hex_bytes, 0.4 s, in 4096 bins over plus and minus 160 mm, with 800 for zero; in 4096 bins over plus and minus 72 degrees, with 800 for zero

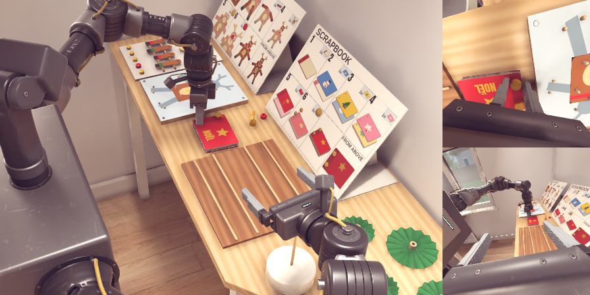R 108 758 721, -44 19 88, 89 -3 45, 110. L -53 1046 1268, 0 100 0, 6 0 100, 30. Camera 1078, 1 68 74, 100 -1 0

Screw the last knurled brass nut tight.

8008008008008008000008008008007FF7FF7F8D5C
